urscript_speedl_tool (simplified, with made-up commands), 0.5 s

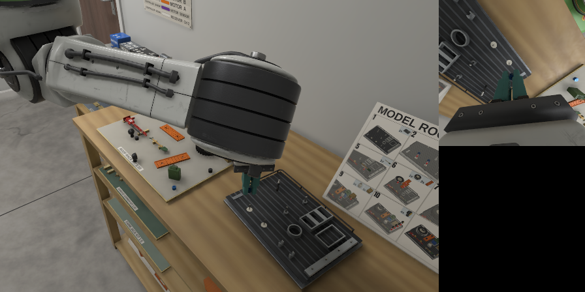R 94 552 558, 0 100 0, -100 0 -8, 10. Base. Camera 649, 2 60 80, 100 -3 0

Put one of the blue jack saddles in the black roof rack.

speedl(in_tool([0.013, -0.010, 0.050, 0.00, 0.00, 0.03]), a=5)
rq_move(255)
set_base([0.000, 0.000, 0.000])
